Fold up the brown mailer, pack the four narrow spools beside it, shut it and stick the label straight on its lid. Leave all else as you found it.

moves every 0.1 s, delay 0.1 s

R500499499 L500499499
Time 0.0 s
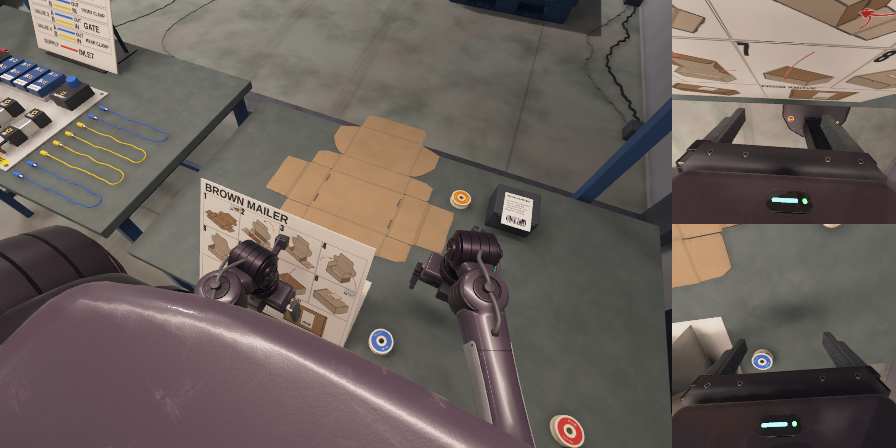C558 R557674312500600500589500453110e554622221 L466681309500600500589500454110e444611223 E528558

E490499
E465496
E431492
E401488
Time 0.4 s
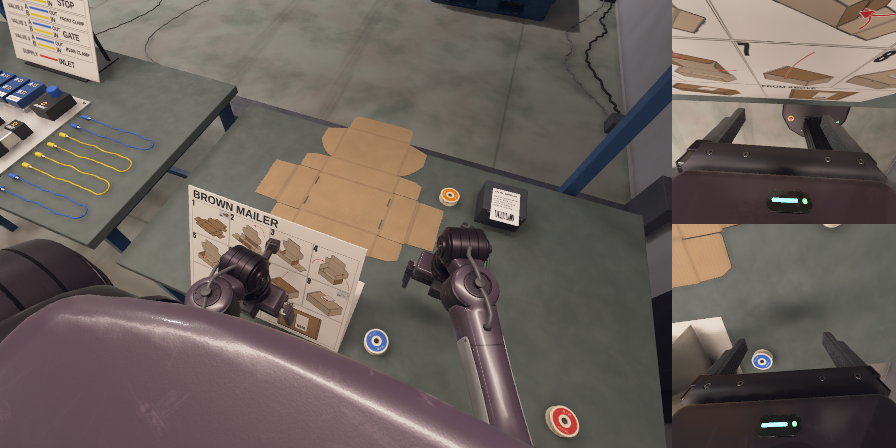C557 R547674318500600500594500465110e555622228 L456681304500600500594500465110e446612216 E521557

E384487
E386487
E406489
E440493
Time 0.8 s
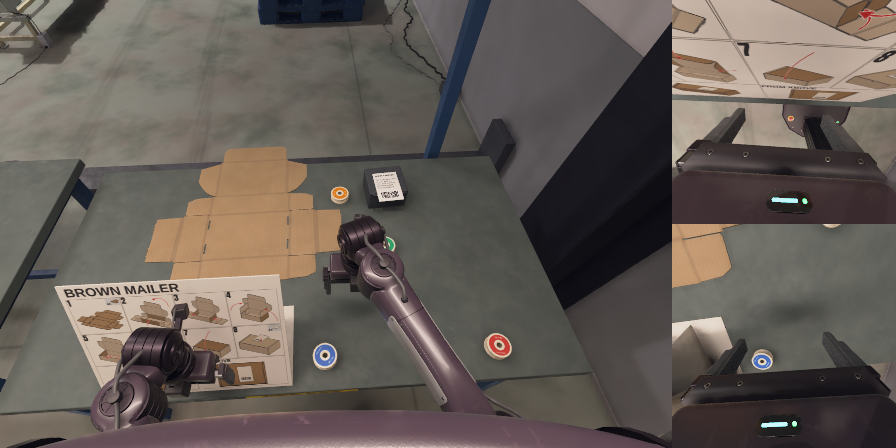C554 R502675328500600500599500512110e550623252 L428682274500600500599500512110e459613191 E493554

hold
hold
hold
hold
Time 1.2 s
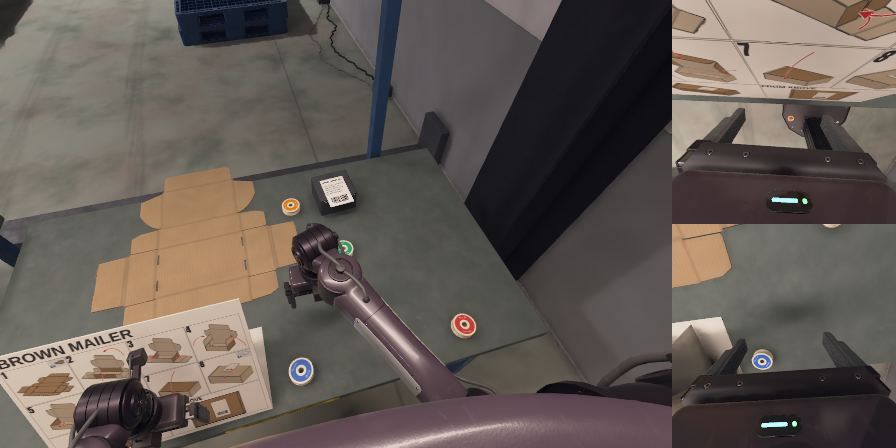C553 R491676328500600500597500523110e548623257 L424682266500600500597500523110e464613187 E487553

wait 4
Le498503504
hold
Le497505507
L501500499e496506509
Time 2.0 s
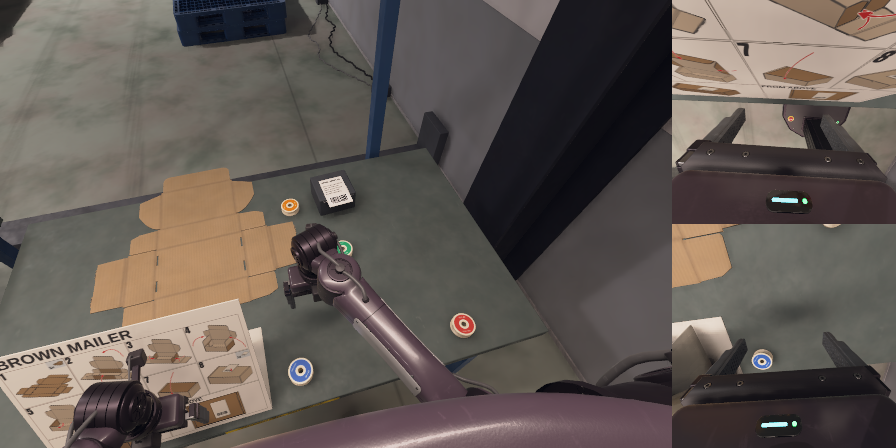C553 R491676328500600500597500523110e548623257 L424682266500600500597500523110e463614188 E487553

Le496506509
Le496505510
Le496506510
R501500499 Le495506511
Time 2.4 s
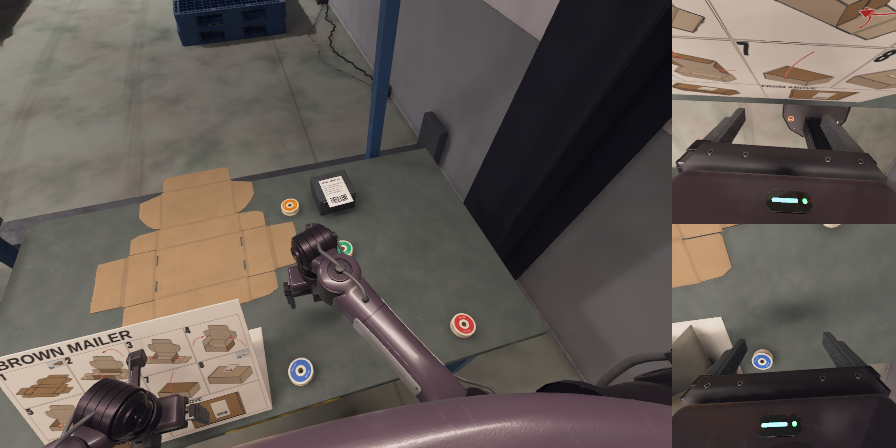C553 R491676328500600500597500523110e548623257 L424682266500600500597500523110e460616192 E487553

R504497497502500500460 L498497494503501502460
R509492495505500499460 L494492484507502505460
R512488492506500499460 L495485479510504505460
R513487490506500499500 L497478483512506503500
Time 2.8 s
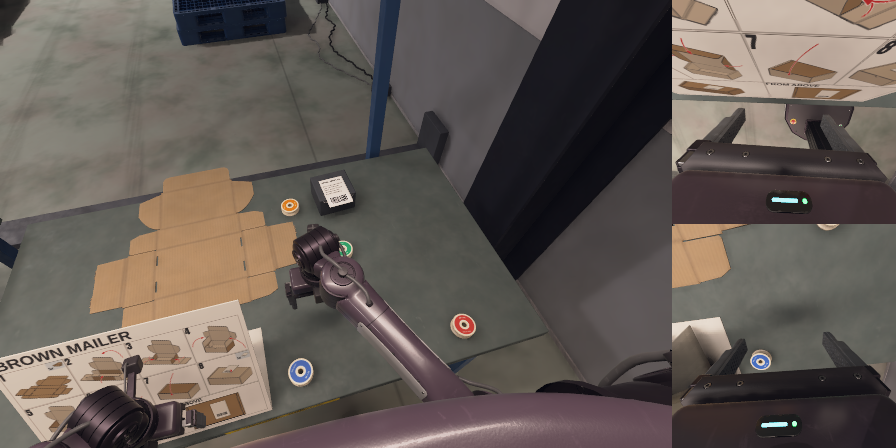C553 R494674326501600505597498523109e554624254 L422680261495600506598504521110e445608175 E487553

R513488491507500499460 L498472492513508502500e477464464
R514490493507501499460 L498468500512509500460e491477478
R513490494506500499460 L499465507510509498460e497493494
R512490493506500499460 L500464512509510496460e489504504
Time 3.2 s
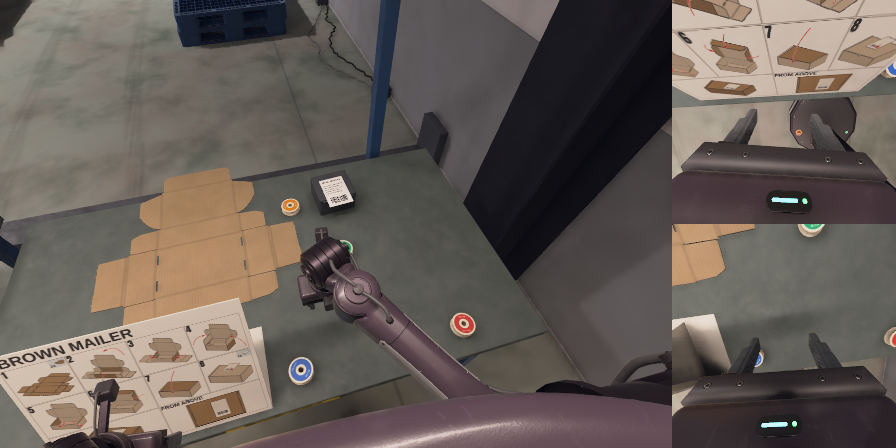C553 R499669324503599515597494522070e565623254 L420667260496597525600502509061e439598166 E487553

R512491492507500499460 L500464515508511495460e468503508
R512491492507500499460 L500465516507511495460e447494510
R512491492507500499500 L500466519505512495500e433487514
R512491492507500499460 L501467522504512494500e430482520
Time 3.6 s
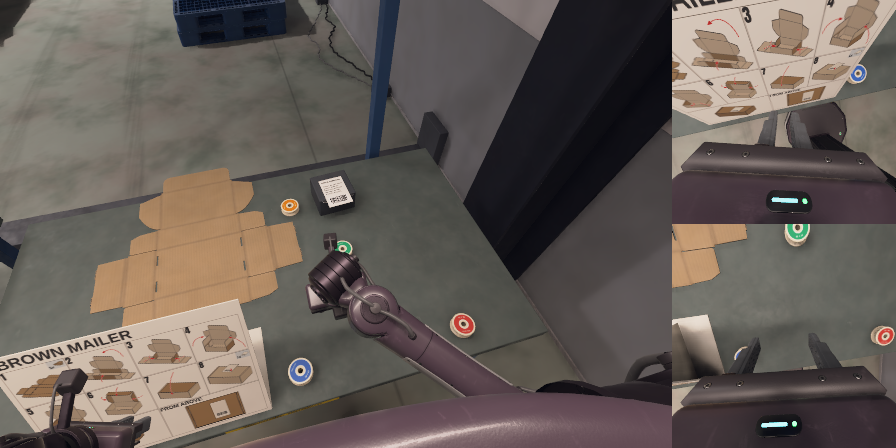C553 R504665320504597525597490521056e577620255 L420652267507593536600495493004e419596170 E487553

R512492494506499500460 L502468525504512494500e434476525
R513493494506499500466 L503469527504513494500e441472529
R513493493507499500500 L504471529503513494500e446469533
R513493494507499500500 L504473529502513495500e457477538
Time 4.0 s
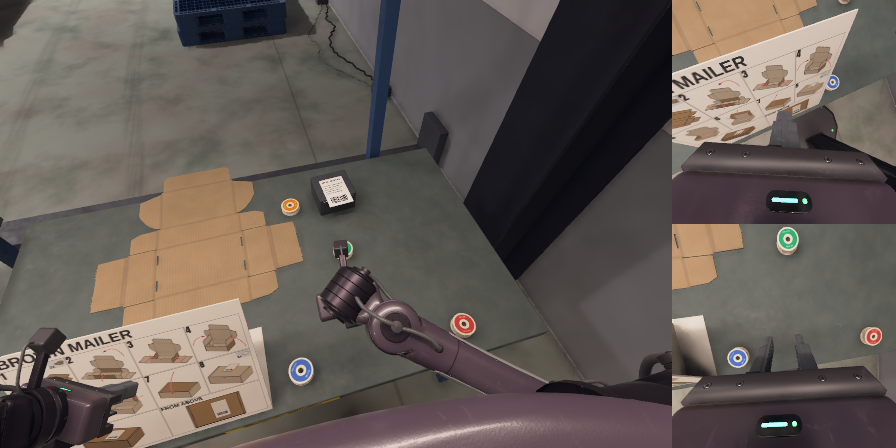C553 R510661317505594535597488521019e590615260 L421638278523590538596487473000e393584182 E487553

R511495494507499500500 L504476530502513496500
R511496494507499500500 L504478532501514496500
R510497494506499501500 L503483527501512497500
R507498496 L501490518501508499500
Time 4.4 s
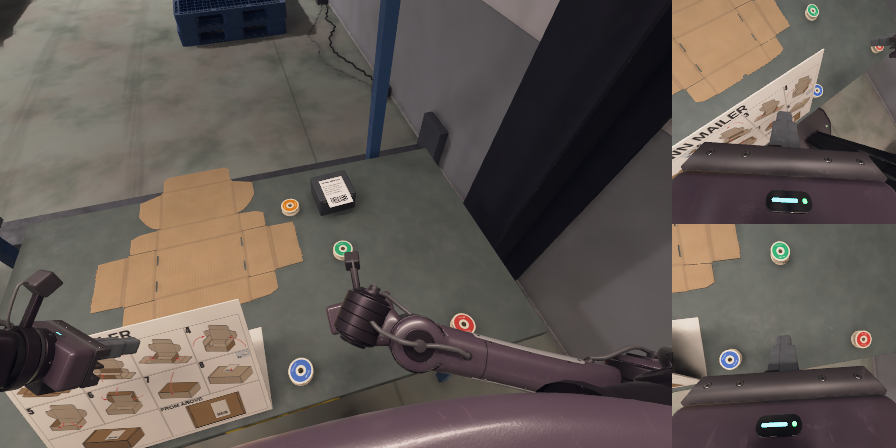C553 R514659315504589545597485521000e600605269 L422628292535587533587482454000e378573200 E487553

R504498497502499500500 L502494511500505499500
R503498495502499500500 L502495509500504499500
R504499497502500500500 L501496509501504500500
R505500498502500500500 L502496510501504500500e493481515
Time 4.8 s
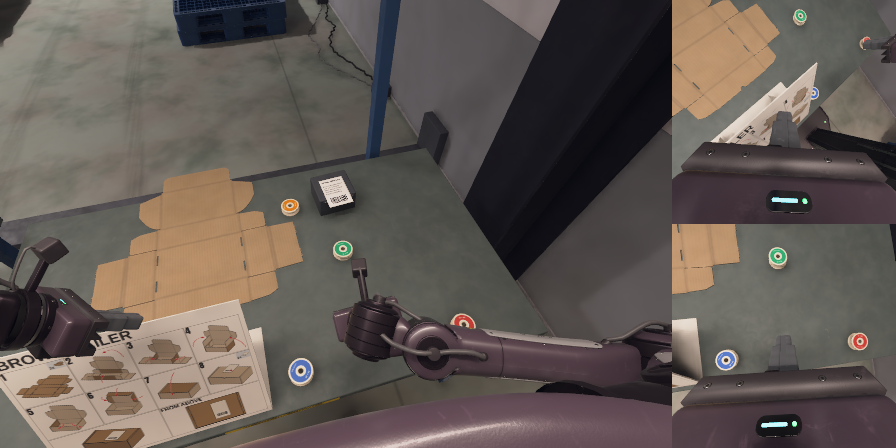C553 R516659314503588548597485521000e603601273 L423626297539587530583481447000e373563207 E487553

R505500498502499501500 L500496511500504500500e496495517
R504499497503499501500 L499496514500506500500
R505499497504499501500 L501497517500508500500
R507500497504499501500 L503498518499508501500
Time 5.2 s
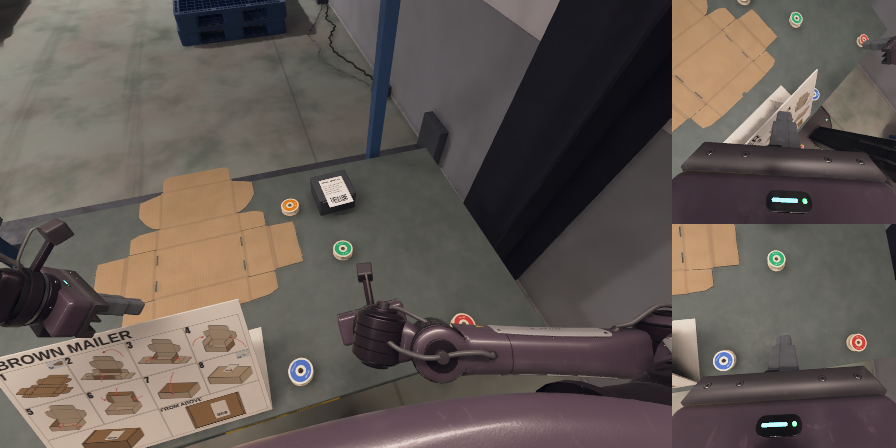C553 R517658313502585552596485522000e605594280 L422624304542587527578481441000e373569216 E487553

R506501496504498502500 L503500522499509502500e507522540
R508502497504497502500 L503502525499511503500e504505544
R512504499504498502500 L502505528498512504500e503494546
R513507500504497503500 L501510528498512505500e504488545
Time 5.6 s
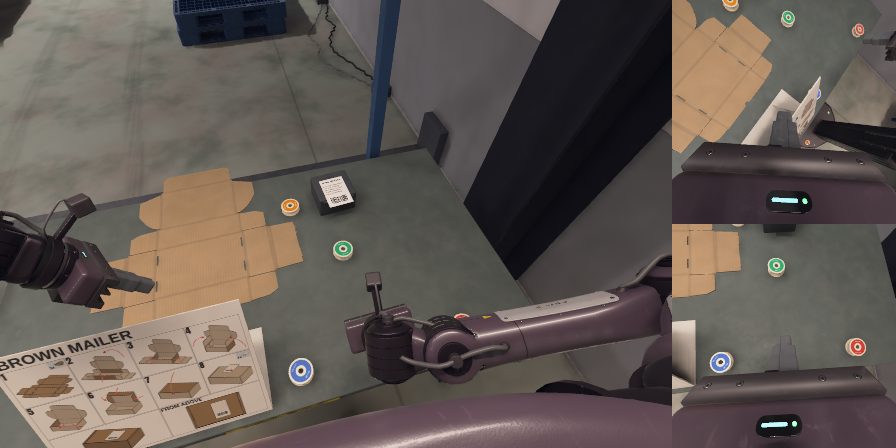C553 R520659312498582557596486524000e605581293 L423625314543589519569482430000e375573234 E487553

R513508503503496504500 L500514527499512507500e507488544
R513508507501496504500 L499518527499511508500e511492542
R511507509498496504500e519494484 L500521525499510509500e515494541
R510504512497496503500e527499472 L500524523499510510500e517495539
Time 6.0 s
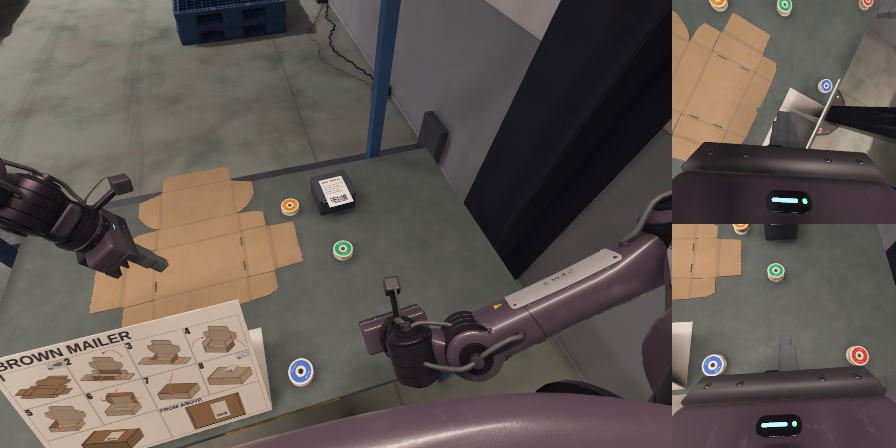C553 R525662315490580560595491528000e607570297 L423633326536593509557486419000e380569251 E487553

R510502513495497503500e523496476 L500527521499510510500e521501537
R508499514494497503500 L499530520499510511500e522501534
R506497512495498501500 L498527516500508510500e519498529
R503498506497500500500 L498514509e510497515
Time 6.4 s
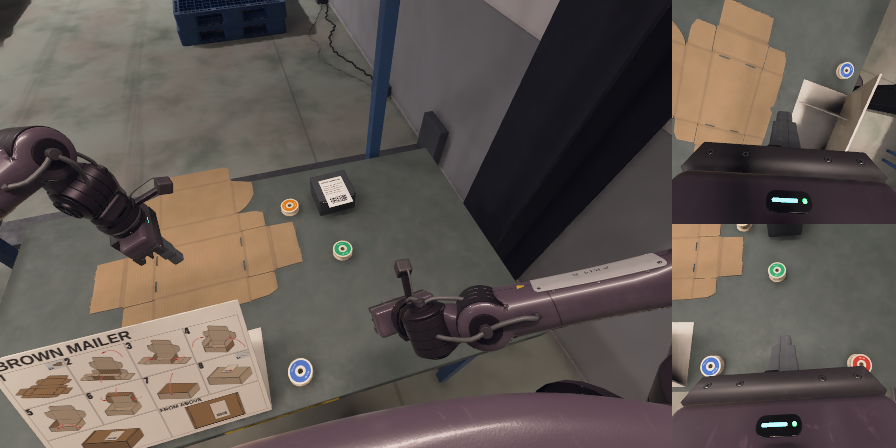C553 R528663322484583553594497533000e613568290 L422645336522597502545492411000e387568265 E487553

R501499501 L499503501
hold
hold
L501499498500500500500
